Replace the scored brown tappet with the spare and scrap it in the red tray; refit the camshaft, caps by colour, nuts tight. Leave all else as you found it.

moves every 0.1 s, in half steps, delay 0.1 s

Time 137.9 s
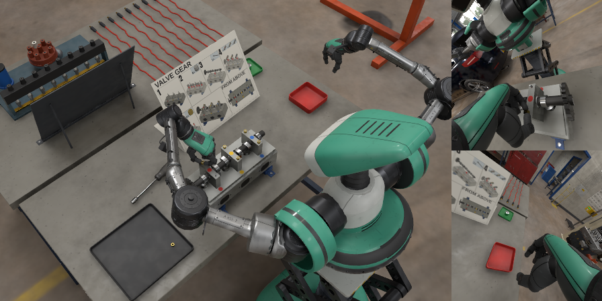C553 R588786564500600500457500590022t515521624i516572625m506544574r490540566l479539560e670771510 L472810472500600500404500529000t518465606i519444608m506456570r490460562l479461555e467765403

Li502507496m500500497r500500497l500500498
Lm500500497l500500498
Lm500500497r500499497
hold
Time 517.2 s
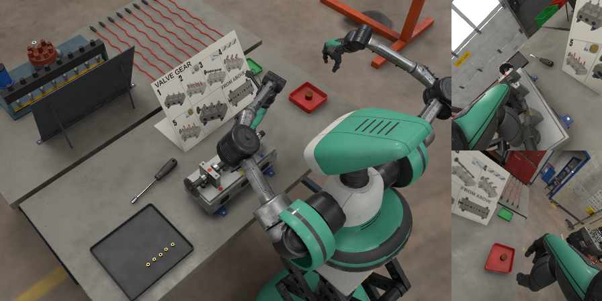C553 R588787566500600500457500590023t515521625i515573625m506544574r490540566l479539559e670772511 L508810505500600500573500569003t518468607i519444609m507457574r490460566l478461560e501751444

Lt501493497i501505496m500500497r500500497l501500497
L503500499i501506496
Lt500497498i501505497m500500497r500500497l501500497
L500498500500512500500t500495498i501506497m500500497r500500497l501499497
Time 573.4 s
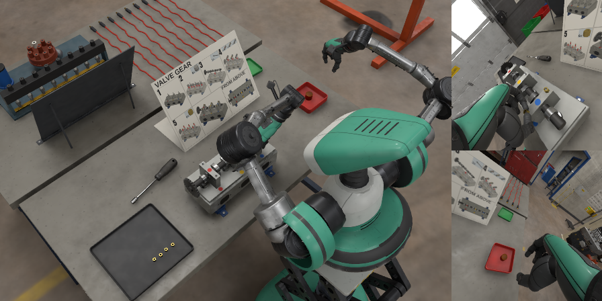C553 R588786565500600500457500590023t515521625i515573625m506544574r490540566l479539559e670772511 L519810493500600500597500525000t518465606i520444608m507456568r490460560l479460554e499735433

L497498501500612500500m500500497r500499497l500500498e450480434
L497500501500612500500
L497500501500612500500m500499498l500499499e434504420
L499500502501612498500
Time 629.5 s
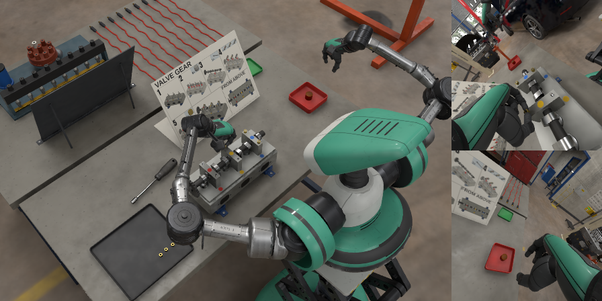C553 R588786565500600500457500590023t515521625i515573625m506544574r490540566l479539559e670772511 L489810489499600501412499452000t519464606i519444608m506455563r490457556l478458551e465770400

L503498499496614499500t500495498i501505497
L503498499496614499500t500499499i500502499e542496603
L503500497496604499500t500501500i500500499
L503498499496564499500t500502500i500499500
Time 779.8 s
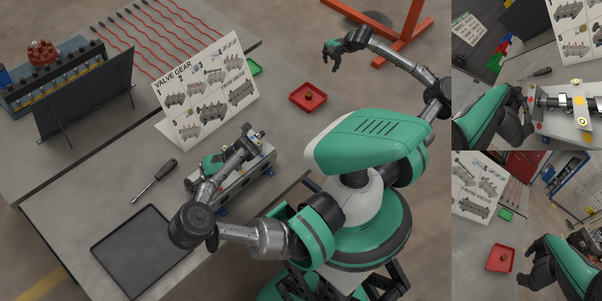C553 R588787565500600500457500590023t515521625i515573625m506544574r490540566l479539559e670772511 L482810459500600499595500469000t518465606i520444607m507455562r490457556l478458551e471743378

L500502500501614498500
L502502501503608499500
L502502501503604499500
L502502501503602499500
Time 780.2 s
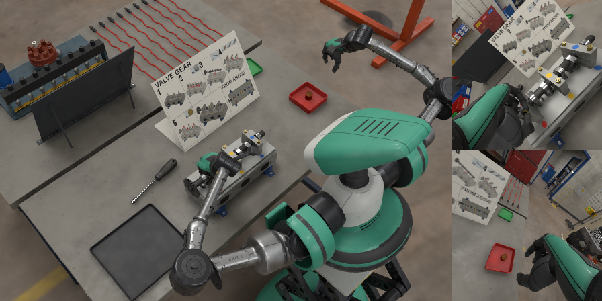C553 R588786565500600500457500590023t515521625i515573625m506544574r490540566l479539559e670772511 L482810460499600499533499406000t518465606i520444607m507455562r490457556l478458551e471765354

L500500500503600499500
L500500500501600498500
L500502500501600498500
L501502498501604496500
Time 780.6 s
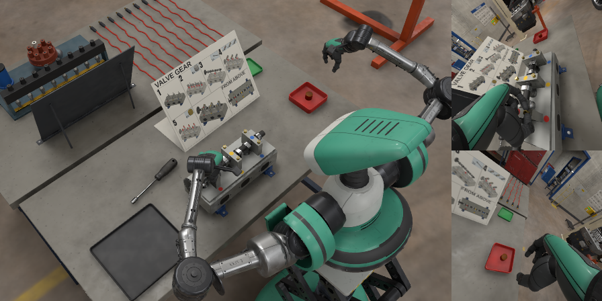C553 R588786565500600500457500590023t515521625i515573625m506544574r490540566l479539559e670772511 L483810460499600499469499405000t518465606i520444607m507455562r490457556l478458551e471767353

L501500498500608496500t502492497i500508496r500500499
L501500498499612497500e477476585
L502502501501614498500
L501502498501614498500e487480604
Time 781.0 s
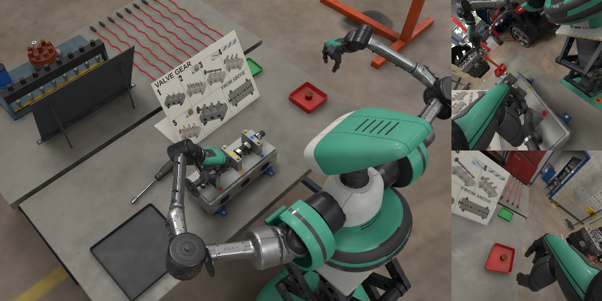C553 R588786565500600500457500590023t515521625i515573625m506544574r490540566l479539559e670771511 L483810460499600500406499466000t519465607i519444608m507455562r490457556l478458551e466762372

L501502498499612497500
L501500498498596499500
L500500500498554499500
hold
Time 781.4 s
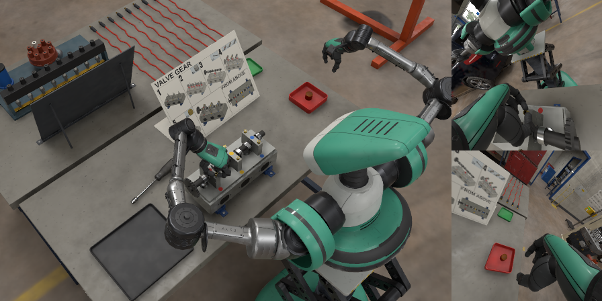C553 R588787566500600500457500590023t515521625i515573625m506544574r490540566l479539559e669772511 L483810459500600500404499529000t520465607i519444608m507455562r490457556l478458551e465760388

hold
hold
L500500500498502499500t500495498i501505498
L500500500500504500500t500499500i500501500
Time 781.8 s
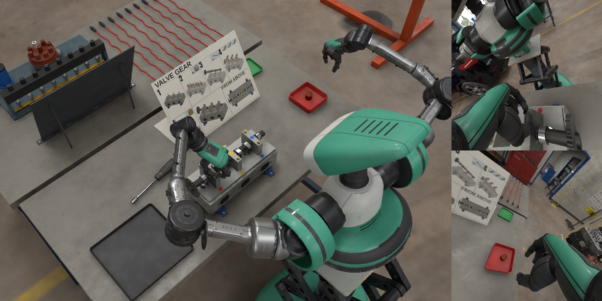C553 R588786565500600500457500590023t515521625i515573625m506544574r490540566l479539559e670772511 L483810459500600500405500530000t519465607i519444608m507455562r490457556l478458551e465760389

Lt500501500i500499500e502490505
L501500503500494500500t500502500i500498500
L501500503500458500500t500503501i500498500
L499500502500418500500t500503500i500498500
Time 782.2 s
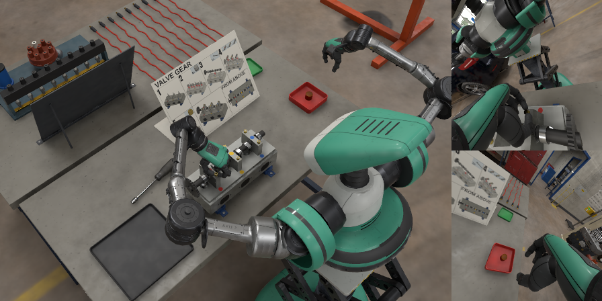C553 R588786565500600500457500590023t515521625i515573625m506544574r490540566l479539559e670771511 L483810460499600500403500526003t519466607i518442608m507455562r490457556l478458551e466759389

L496498500500400500500t500505501i499496499e503512412
L496498499500396500500t500502499i499496499m500501502r500501502l500501501
L498498499502396501500t499500499m500501506r500502504l500502503
L498496499502396501500m500500507r500501503l501502506e522516408
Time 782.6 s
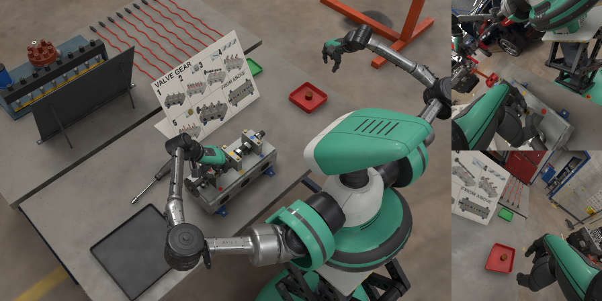C553 R588786565500600500457500590023t515521625i515573625m506544574r490540566l479539559e670772511 L483810460499600499410499455008t519470607i518438607m507456564r490458557l478459552e466762373

L499498497502394501500t499499500m500500506r500501506l500500504
L499498497502396501500m500500506l500500502
L499498497502398501500t499500500r500501504l500500502
L499498497502400501500
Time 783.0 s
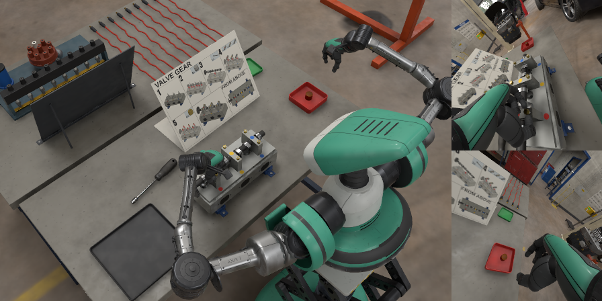C553 R588786565500600500457500590023t515521625i515573625m506544574r490540566l479539559e670772511 L482810459500600499476499403007t518469607i518437607m507456573r490460564l478460557e471767354

L501498498502400501500r500500502
L501498498499402502500l500500501e498480510
L501498498499400502500
L499498497499396502500
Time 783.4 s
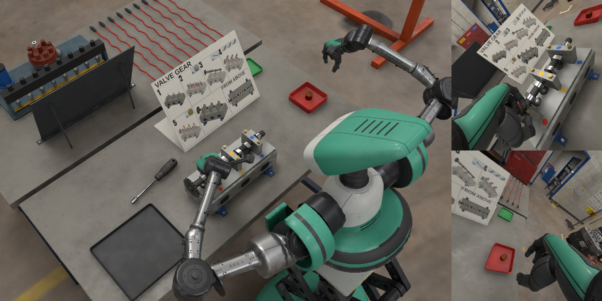C553 R588786565500600500457500590023t515521625i515573625m506544574r490540566l479539559e670772511 L482810459501600500547499412008t518469607i518437607m507456574r490460565l478460558e471764354

L499500497499396502500m499500501l501501501e486434584
L501500498497396503500
L500498500497394503500
L502498501497396503500e505438617
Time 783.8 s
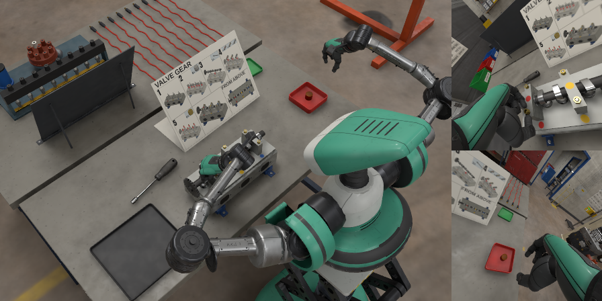C553 R588786565500600500457500590023t515521625i515573625m506544574r490540566l479539559e670772511 L482810459501600500592499461008t518469607i518437607m506456574r490460566l479461559e469754368

L503498499497396503500
L503498497497396503500t500498500i500501501e518462601
L504500500497396501500t500495500i501504501e530458590
L504500500497396501500i501505500e541448577
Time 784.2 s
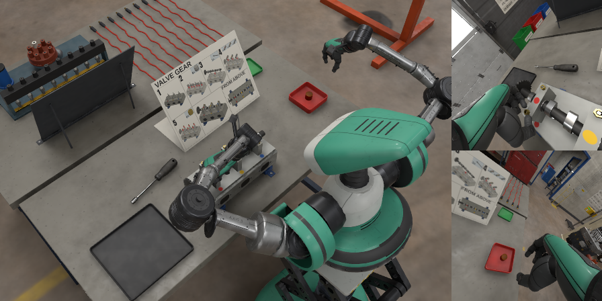C553 R588786565500600500457500590023t515521625i515573625m506544574r490540566l479539559e670772511 L483810459500600501593500536006t518468607i518437608m506456574r490460566l479461559e471744390

L504498501498404499500t500498500i501506500e535462560
L504496501498416499500t500503500i500506500e526476544
L503500499498430499500i500503500e543458540
L500498500498458499500t500499499i500502498m500500499e541458526
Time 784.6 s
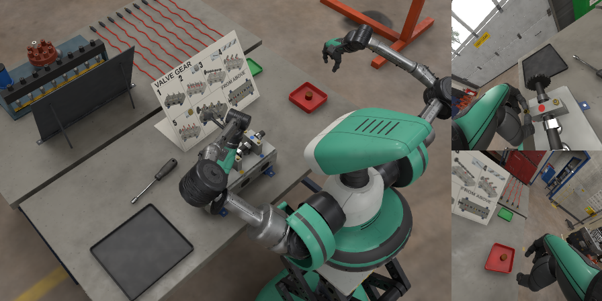C553 R587786565500600500457500590023t515521625i515573625m506544574r490540566l479539559e670772511 L484811459500600500546500589003t517468607i519444609m506456574r490460566l479461559e481733405

L501496503500484500500t501494497i501504496m500500497r500500497l500500498
Lt501492496i501506495
Lt501495498i501506497m500500497r500500497l501500497
L500498500500510500500i501507496m500500497r500500497
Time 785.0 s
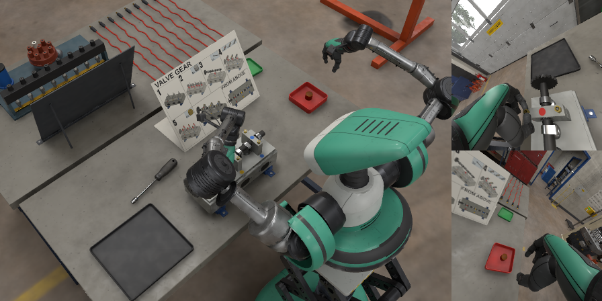C553 R588786565500600500457500590023t515521625i515573625m506544574r490540566l479539559e670772511 L484810459500600500539500592000t518465605i519444608m506456571r490460563l479461557e483731406

L498498499500548500500t500496498m500500497r500500497l501499498
L499498497501588498500t500495498m500500497r500500497l500500498e498486461
L499498497501608498500t500495498i502507496m500500497r500500497l500500498
L497498497500612500500t500494498i501508496m500500497l500500498e466524425
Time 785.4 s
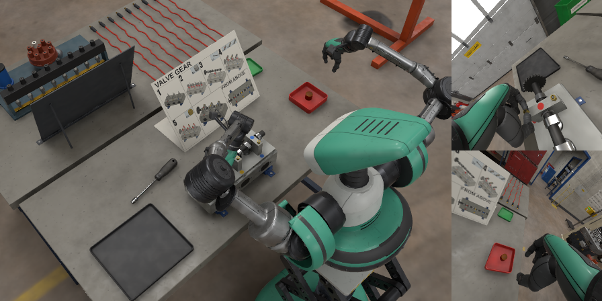C553 R588786566500600500457500590023t515521625i515573625m506544574r490540566l479539559e670772511 L483810459500600500575500566000t518465605i519444608m506456568r491460560l479461555e483730402

L496498499500614500500m500500497r500499498l500499498e447554408
L497498501500614500500t500493497i502509495m500500497l500499498e444576394
L497498501502614501500m500499498r499499498e454594384
L497498501503612499500
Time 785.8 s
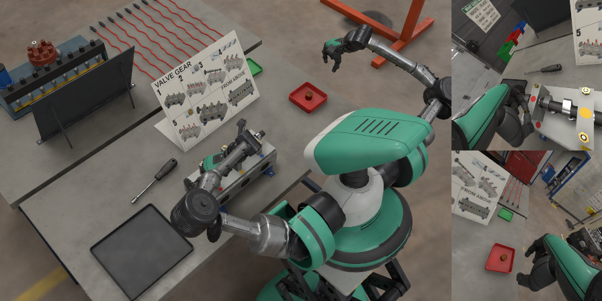C553 R587787565500600500457500590023t515521625i515573625m506544574r490540566l479539559e670772511 L482810459500600499598500478000t517465606i520445608m506456564r490459557l479460552e471744378

L497498501501612498500
L499498502502612501500m500499499r500498499l500499499
L499498502503608499500
L501498503503604499500
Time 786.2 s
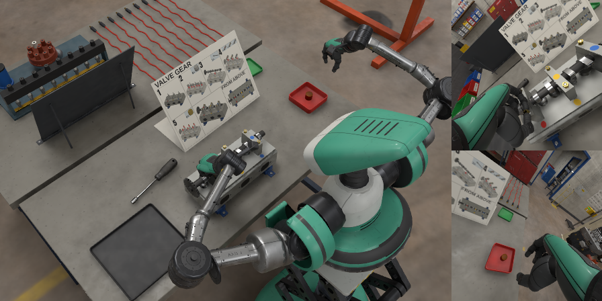C553 R588786565500600500457500590023t515521625i515573625m506544574r490540566l479539559e670772511 L482810459500600499550499414000t517465606i521445608m506455563r490457556l478459551e471762356

L501498503503602499500
L501498503501600496500
L501498503501598496500
L502498501501600498500
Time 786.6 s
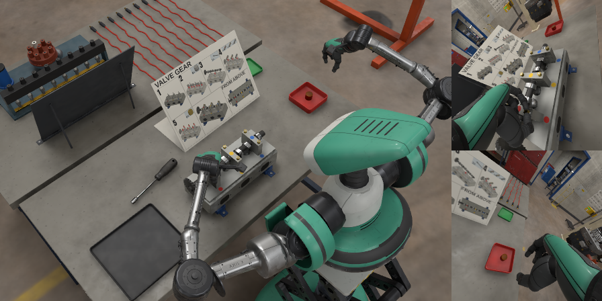C553 R588786565500600500457500590023t515521625i515573625m506544574r490540566l479539559e670772511 L482810460499600499479499402000t517465606i521445608m506454562r490457556l478459551e471767353

L502498501501604498500
L502498501501608496500
L502498501500612496500
L504498500499614497500
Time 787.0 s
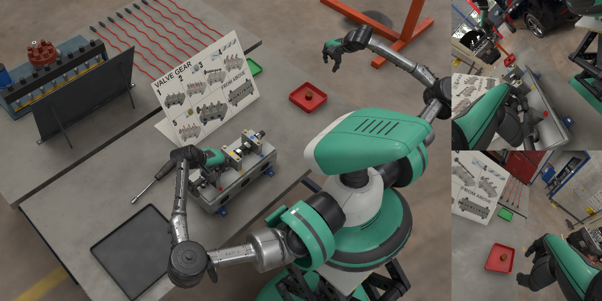C553 R588786565500600500457500590023t515521625i515573625m506544574r490540566l479539559e670772511 L482810460499600500415499447000t517464606i521445608m506454562r490457556l478459551e467763367

L504498500499614497500t501496498i500506497e485486603
L503498499499612497500t500499500i500501500
L503498499499596497500t500501500i500499500e497488587
L503500499498554499500t500502500
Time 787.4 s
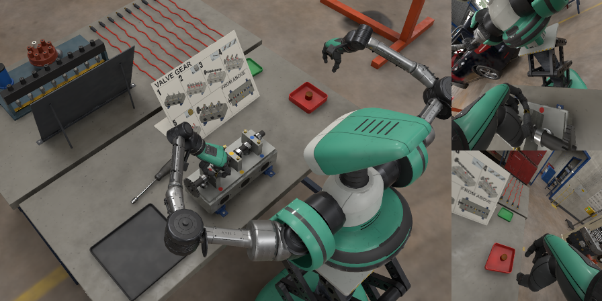C553 R588787566500600500457500590023t515521625i515573625m506544574r490540566l479539559e670772511 L483810460500600501403500523001t517465606i521443609m506454562r490457556l478459551e465761387

L500500500497498501500t500503500i500499499
L498500499497442501500t500503501i500498499
L498498499500404500500t500504500i499493499m500501503r500501502l500501501e504508416
L496498499500388500500t500502500i498494500m500501506r500501504l500501503
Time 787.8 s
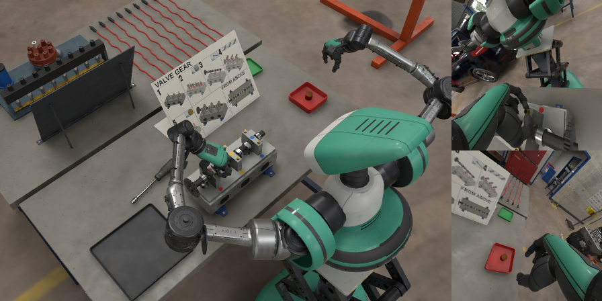C553 R588787566500600500457500590023t515521625i515573625m506544574r490540566l479539559e670772511 L483810460499600499400499492006t517469607i520440608m506455563r490457556l478459551e465762380

L498498499500386500500r500503505l501502506
L498498499502386501500t500499500i498500500m500500506r500501506l500500504e523516400
L499498497502386501500m500500505l500500502
L501498498503392499500m500501505r500500504l500500502
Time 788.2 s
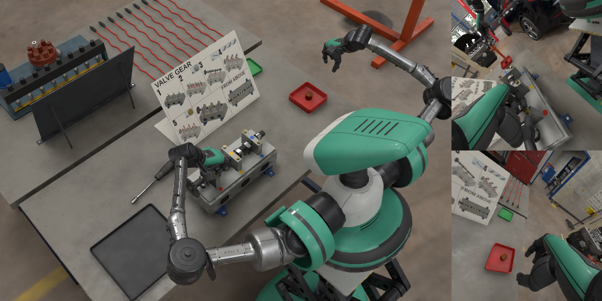C553 R588786565500600500457500590023t515521625i515573625m506544574r490540566l479539559e670772511 L482810460499600499440498420008t517469606i518437608m506456571r490459563l478460556e469765360

L501498498503396499500r500500502
L501498498502398501500r500500502
L501498498502400501500l500500502
L503498499500400500500e499482508
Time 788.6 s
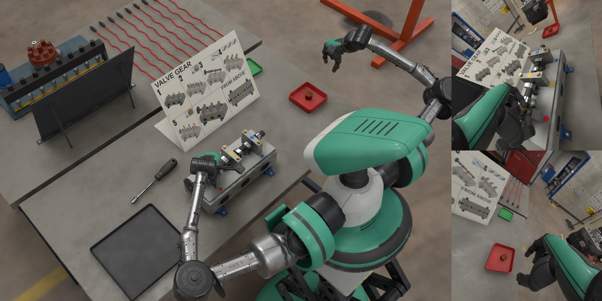C553 R588786565500600500457500590023t515521625i515573625m506544574r490540566l479539559e670772511 L482810459500600499502499400007t517469606i518437608m506457574r490460565l478460558e472768352

L501498498499398502500l501500501
L501498498499394502500
L503500499499390502500e482434589
L502500501499388504500
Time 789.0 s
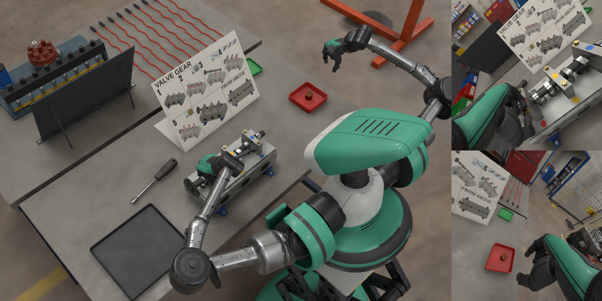C553 R588786565500600500457500590023t515521625i515573625m506544574r490540566l479539559e670772511 L482810459501600500577499436007t517469606i518437608m506457574r490459566l479460559e469759363

L500498500497386503500e496426625
L504498500497386501500
L504498500497386501500i500501500e515452619
L505500498497386501500t501495500i501505500e529446605
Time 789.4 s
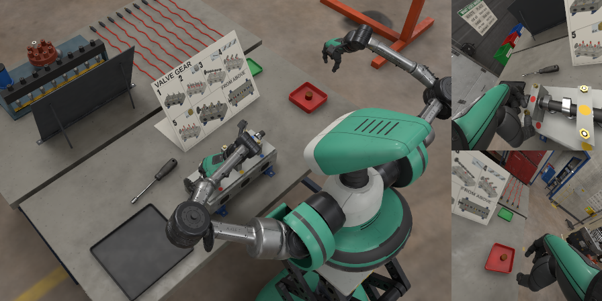C553 R588786565500600500457500590023t515521625i515573625m506544574r490540566l479539559e670772511 L483810459501600501599499515007t517469606i518437608m506457574r490459566l479460559e470747387

L504500500497386503500e542440593
L504498500497400501500t500496500i500505500e544448572
L504498501497420501500t500503500i501505500e533466549
L502498501498432499500i501505500e520484533
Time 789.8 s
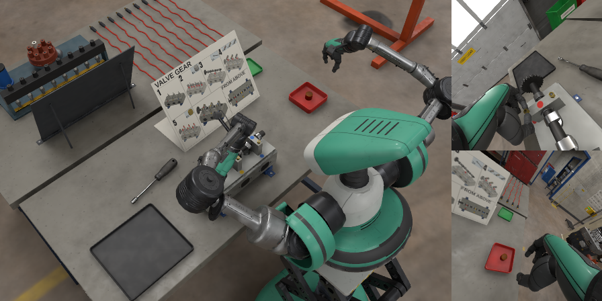C553 R588787566500600500457500590023t515521625i515573625m506544574r490540566l479539559e670772511 L484810459499600500564500577001t518466607i518442609m506457574r490459566l479460559e478736402

L503500499498440499500t500501499i500502498e537464531
L502498501500462500500t500496498i500504497m500500498r500500498l500500499e541456522
L501496503t501492497i501506496m500500497r500500497l500500497
Lt501493497m500500497
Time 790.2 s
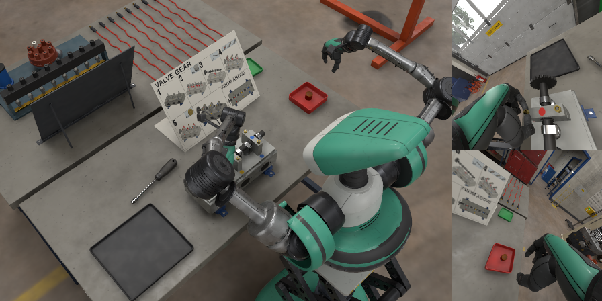C553 R587786565500600500457500590023t515521625i515573625m506544574r490540566l479539559e670772511 L483810459499600500539500592001t518466606i518443608m506457573r490459565l479460559e483731406

Lt501493497i502508495m500500497r500500497l501500498
L500498500500506500500t500496498i501507496m500500497r500500497l501499498
L500498500500542500500t500498500i500505498m500500497l500499498
L499498497501584498500i500504498m500500497r500500497l500500498e499486463
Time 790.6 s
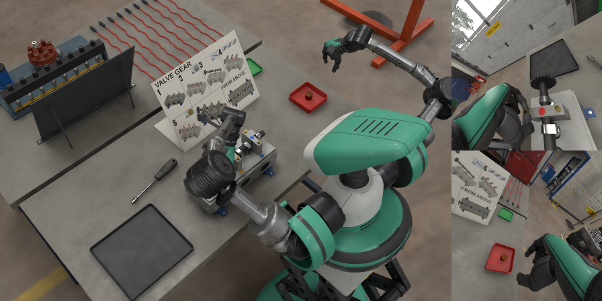C553 R587787566500600500457500590023t515521625i515573625m506544574r490540566l479539559e670772511 L483811459500600500551500586000t518465606i519444608m506457568r490460561l479459555e483730405

L497498497501608498500t500498499m500500497l500500498e486496441
L497498497500614500500t500497498i501505497r500499498l500499498e466522425
L498500499500614500500t500496498i501506497m500499498r500499498l500499498e450550411
L497500501500614500500t500495498i501506496m500499498e445572396
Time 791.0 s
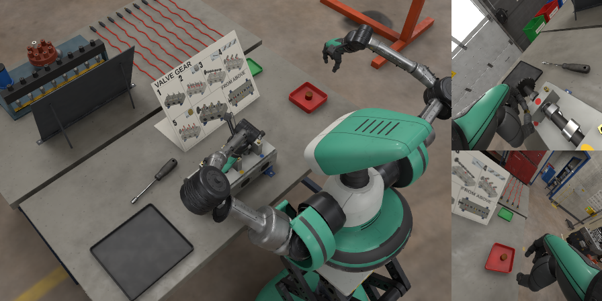C553 R588787565500600500457500590023t515521625i515573625m506544574r490540566l479539559e670772511 L483810459501600499597500522000t518465606i519444608m506456565r490459558l479459552e477734390

L497498501503614499500t500494498i501507496r499499498e454590384
L497498501503612499500t500494497m500499499
L499498502502612501500l500499499e487596380
L499498502502614501500t501493497i502509496r500499499
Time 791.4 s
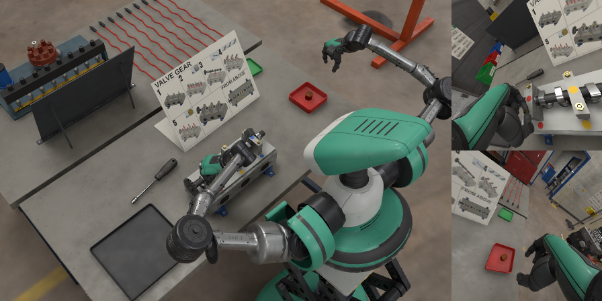C553 R588786565500600500457500590023t515521625i515573625m506544574r490540566l479539559e670772511 L482810459500600499582499443000t518465606i519444608m506455563r490458556l478458551e470753366

L499498502503610499500i502509495m500500499
L499498502503604499500
L502498501503602499500
L502498501503600499500
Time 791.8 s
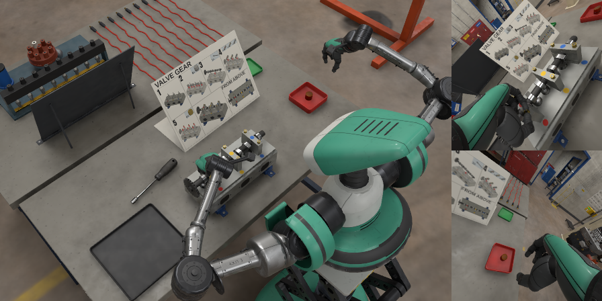C553 R588786565500600500457500590023t515521625i515573625m506544574r490540566l479539559e670772511 L482810459499600499517499401000t518465606i519445608m506455562r490457556l478458551e472767352

L502498501501598496500
L502498501501600496500
L502498501501604498500
L502498501501608498500
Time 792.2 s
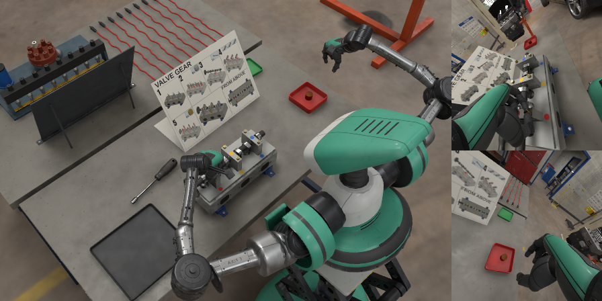C553 R588786566500600500457500590023t515521625i515573625m506544574r490540566l479539559e670772511 L482810460498600500445499416000t518464606i519445608m506455562r490457556l478458551e469765358

L504498500499610497500
L504498500500612496500
L503498499499614497500t500496498i501506497e486482601
L503498499499614497500t500499499i500501499
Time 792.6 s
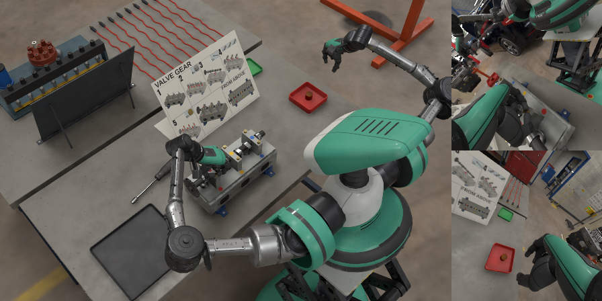C553 R588787566500600500457500590023t515521625i515573625m506544574r490540566l479539559e670772511 L483810460499600500401499484000t518464606i519444609m506455562r490457556l478458551e465762377

L503498499498600499500t500501500i500499500e501484590
L503500499498558499500t501502500
L501500498498504499500t500502500i500499500
L498500499500446500500t500503500i500498499
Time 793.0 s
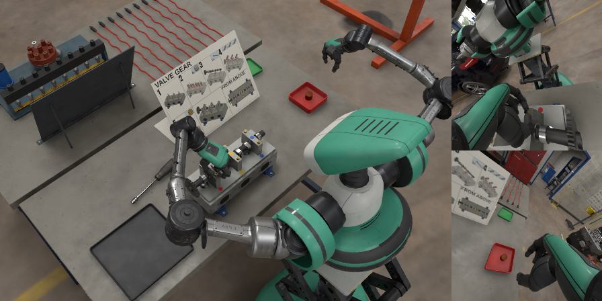C553 R588787566500600500457500590023t515521625i515573625m506544574r490540566l479539559e670772511 L483810460500600500404500526003t518467606i519443609m506455562r490457556l478458551e465760388

L498500499500406500500t499505500i499493499m500501503r500501502l500501501e502508422
L496498499500390500500t500502500i499494499m500501506r500503503l501502505
L498498499500386500500i499497500m500500507r500502506l500501503
L498498499500386500500t500499500m500500506r500501504l501502505e521518399
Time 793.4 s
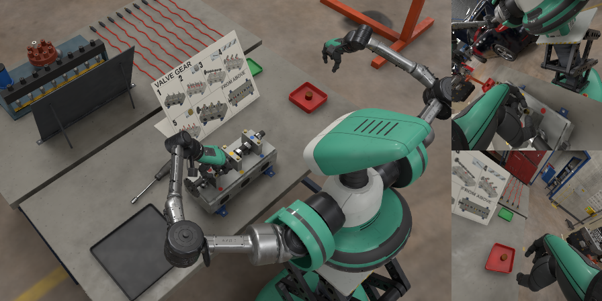C553 R587786565500600500457500590023t515521625i515573625m506544574r490540566l479539559e670772511 L482811460499600499411499454009t518470606i518436608m506456568r490460560l478459554e466763370

L499498497502386501500m500500505r500500503l500500503
L499498497502390501500m500501504r500500502
L501498498502396501500r500500502l500500502
L500498500502398501500r500500502
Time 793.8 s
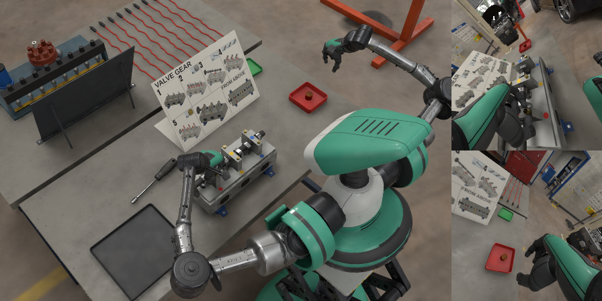C553 R588786565500600500457500590023t515521625i515573625m506544574r490540566l479539559e670772511 L482811459500600499463499407008t518470606i518437608m506457573r490460563l478460557e470766356

L500498500502400501500m500500501r500500502
L501498498502400501500r500500502l500500501e502484505
L501498498499398502500
L501498498499394502500l501501501
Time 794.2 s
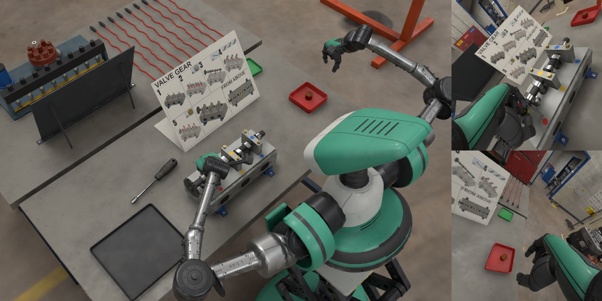C553 R588786565500600500457500590023t515521625i515573625m506544574r490540566l479539559e670772511 L482810459501600499545499410008t518469606i518437608m506457574r490460566l478460559e471765354

L503500499499390502500
L503498499499388502500e487426608
L503498499499386504500
L503498499497386503500e506436626
